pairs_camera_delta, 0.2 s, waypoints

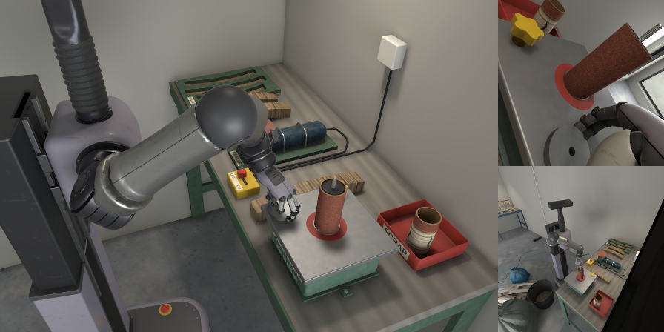R 75 99 943, 0 77 64, 69 46 -55, 52, tips 13 6 105, 20 72 106, 5 69 105, -8 34 56. Base. Camera 803, 0 -77 -64

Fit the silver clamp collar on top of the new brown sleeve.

position x=+0 y=-1 z=-1 grip=-18 thumb thumb_x=+1 thumb_y=+16 thumb_z=-2 index index_x=-1 index_y=-6 index_z=-1 middle middle_x=+0 middle_y=-8 middle_z=-2 ring ring_x=+0 ring_y=+0 ring_z=-2 | base forward=+0 left=+0 turn_left=+0.0
